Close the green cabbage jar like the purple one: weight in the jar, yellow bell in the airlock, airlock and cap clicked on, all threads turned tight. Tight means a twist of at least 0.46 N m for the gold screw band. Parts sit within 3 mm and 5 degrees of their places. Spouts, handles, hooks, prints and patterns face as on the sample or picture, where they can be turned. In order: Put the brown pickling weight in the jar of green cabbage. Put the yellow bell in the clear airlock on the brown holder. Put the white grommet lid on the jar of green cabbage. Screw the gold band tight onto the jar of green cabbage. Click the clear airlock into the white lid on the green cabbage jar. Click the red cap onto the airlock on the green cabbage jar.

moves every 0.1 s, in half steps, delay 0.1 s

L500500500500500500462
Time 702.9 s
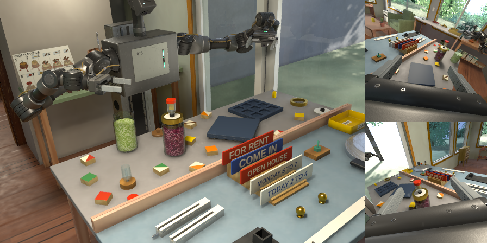C525 R437608566598511484485492401110e320636593 L582601662455525414411495545110e579617765

L502504504502498501500
L506512508503492500500
L514526520506484500500
L522540533509476502500
L525548538510472504500
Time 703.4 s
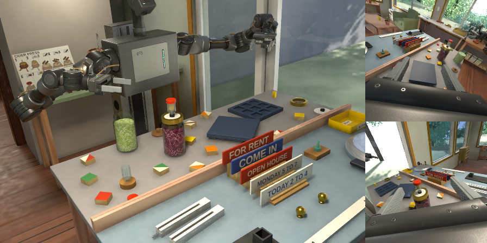C525 R437608566598511485485492401110e320636593 L584605665462528412408494538072e577617769

L525546535511472502500e451440592
L522542530510474501500
L522544533510472501500e440358578
L524552540511468502500e444378555
L532558549513464503500e453414536
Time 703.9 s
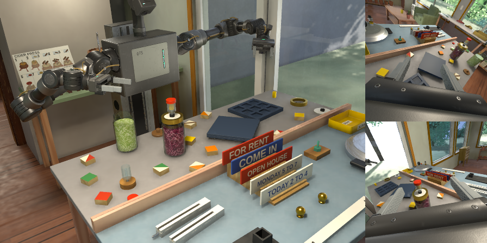C525 R437608566598511484485492401110e320636593 L591618675487537408401489509072e562592793

L535562552513464503500
L535564552513462503500
L533562550513462503500
L530560550514464502500
L530562550516464503500
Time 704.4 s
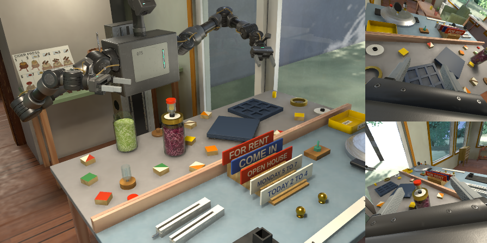C525 R437608566598511484485492401110e320636593 L599633687513547412403486479072e555582798

L530562550516464503500
L530564553516462503500
L530562553514462502500
L530562553514462502500
L529562555514464505500
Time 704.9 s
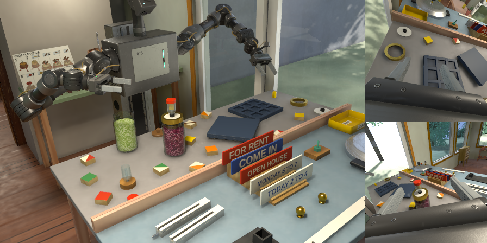C525 R437608566598511484485492401110e320636593 L607649700538558428416489447072e553579799

L529562555514464505500
L529562555514462502500
L528562553514462502500
L526560555516464503500
L525556551513466503500
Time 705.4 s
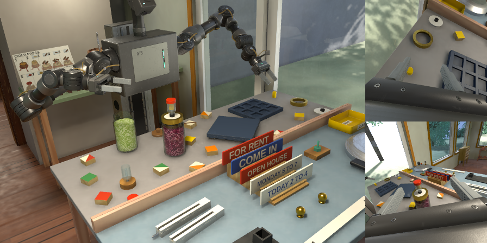C525 R437608566598511484485492401110e320636593 L614665714556567451438495422072e555581798

L520544541511472502500
L512530529507480501500
L507514517504490501500
L502506507
hold
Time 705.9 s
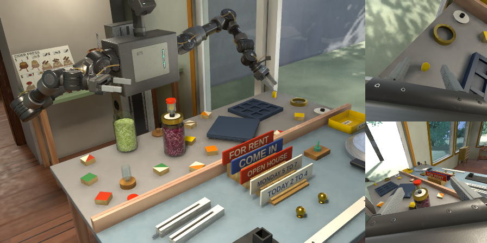C525 R437608566598511484485492401110e320636593 L618673722562571467453500412072e559586796

hold
L501500498500500500470
L501506496
L502514494
L507522492
L508526491
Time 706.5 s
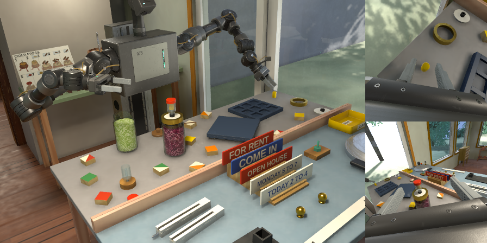C525 R437608566598511484485492401110e320636593 L618674722562571467453500412042e560588795

L505524491
L505518494
L503510497
L501504498500500500460
L500500500500500500460
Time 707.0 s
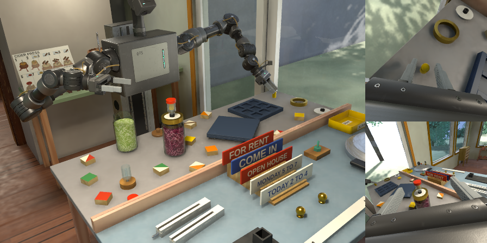C525 R437608566598511484485492401110e320636593 L620680720562571467453500412042e562593794

L500500500500500500460
hold
L500500500500500500472
hold
hold
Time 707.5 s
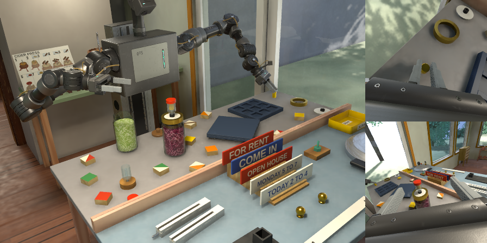C525 R437608566598511484485492401110e320636593 L620680720562571467453500412020e562593794

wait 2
L500490500
L500478500
L500454500
L498436499
L500426500
L500428500
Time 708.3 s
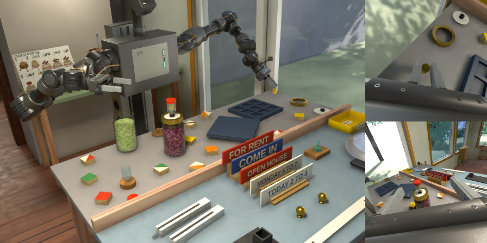C525 R437608566598511484485492401110e320636593 L620670720562571467453500412020e559586795

L500444500
L500466500
L500484500
hold
hold
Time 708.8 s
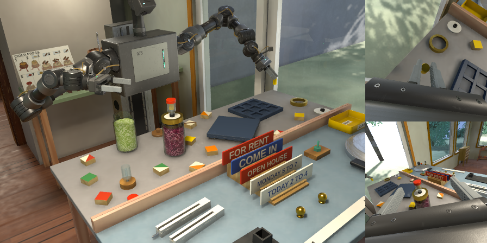C525 R437608566598511484485492401110e320636593 L619659720562571467453500412020e557581796

hold
B500500497
B498500490
B496500478
L500498497 B494500466
R494500501 B492500456
